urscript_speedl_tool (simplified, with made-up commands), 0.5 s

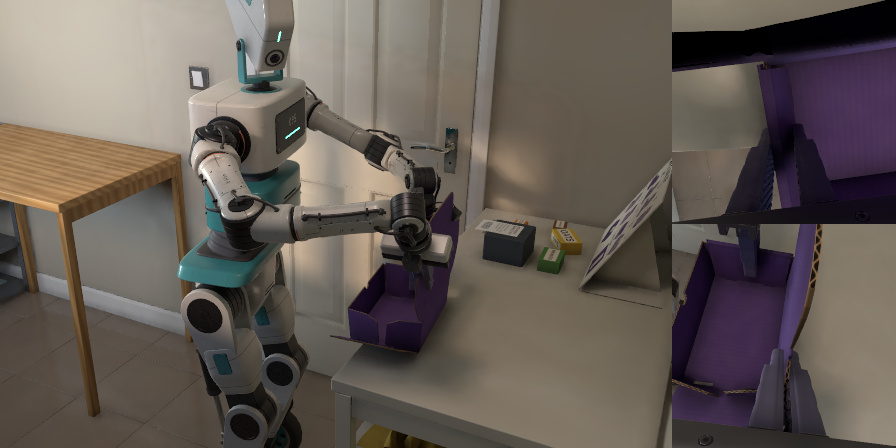R 185 692 1333, 22 81 54, 93 -1 -37, 2. L 193 813 1561, -1 100 -2, -37 -2 -93, 18. Base. Camera 1694, 0 39 92, 100 0 0

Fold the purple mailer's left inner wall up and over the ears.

right: speedl(in_tool([0.000, 0.000, 0.000, 0.00, 0.00, 0.00]), a=5)
right: rq_move(255)
left: speedl(in_tool([-0.001, 0.016, 0.013, 0.00, -0.01, 0.01]), a=5)
left: rq_move(188)
set_base([0.000, 0.000, 0.000])
